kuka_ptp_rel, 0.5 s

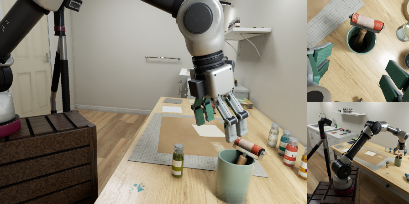R joints -40 43 70 14 53 -44, 840 377 199, 8 31 -95, 97 -22 0, 96. Camera 1115 -21 360, -78 58 -23, 58 81 4

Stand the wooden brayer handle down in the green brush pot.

PTP_REL {A1 0.97, A2 -2.73, A3 2.12, A4 0.23, A5 0.54, A6 -1.01}
GRIP(111.8)
